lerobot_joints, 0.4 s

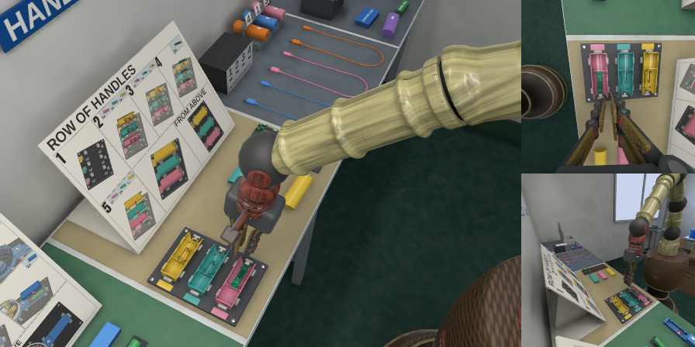R joints 3 15 27 90 0 40 101, 647 -28 70, 13 -1 -99, 96 -25 13, 10. Torso joints 111. Camera 536 403 864, 11 -61 -79, -98 -21 2
{"j1.pos": 2.8, "j2.pos": 15.2, "j3.pos": 26.9, "j4.pos": 89.8, "j5.pos": 0.2, "j6.pos": 40.1, "j7.pos": 101.4, "grip.pos": 8, "t1.pos": 110.9}

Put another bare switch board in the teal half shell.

{"j1.pos": 12.3, "j2.pos": 7.9, "j3.pos": 31.7, "j4.pos": 96.6, "j5.pos": 1.1, "j6.pos": 19.6, "j7.pos": 91.3, "grip.pos": 8, "t1.pos": 110.9}
